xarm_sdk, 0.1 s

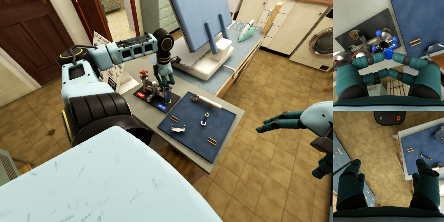R 411 -18 332, 0 0 -100, 0 100 0, 112, tips 19 -66 131, 19 66 131, -19 66 131, -19 -66 131. L 387 485 172, 0 -1 -100, -11 -99 1, 11, tips 19 14 109, 19 -14 110, -19 -6 108, -19 6 108. Base. Head 54 53. Camera 97 62 632, 35 48 -81, 81 -59 0
right.set_servo_cartesian([411.3, -18.2, 331.9, -179.9, -0.1, -180.0])
right.set_gripper_position(850)
right.move_thumb(18.6, -65.8, 131.2)
right.move_index(18.6, 65.7, 131.2)
right.move_middle(-18.6, 65.7, 131.2)
right.move_ring(-18.6, -65.7, 131.2)
left.set_servo_cartesian([387.5, 484.6, 171.5, 179.6, 0.2, -6.4])
left.set_gripper_position(84)
left.move_thumb(18.6, 13.7, 108.9)
left.move_index(18.6, -13.6, 109.5)
left.move_middle(-18.6, -6.1, 107.7)
left.move_ring(-18.6, 5.9, 107.7)
base.move(0.0, 0.0, 0.0)
head.move(54.0, 53.5)

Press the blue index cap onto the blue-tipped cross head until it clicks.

right.set_servo_cartesian([411.0, -18.4, 332.0, -179.9, -0.1, -180.0])
left.set_servo_cartesian([396.6, 494.0, 172.4, 179.9, -0.1, -6.4])
left.set_gripper_position(0)
left.move_thumb(18.6, 9.0, 106.0)
left.move_index(18.6, -6.3, 105.1)
left.move_middle(-18.6, -2.5, 105.0)
left.move_ring(-18.6, 2.3, 105.0)
base.move(-0.1, 0.0, 0.0)
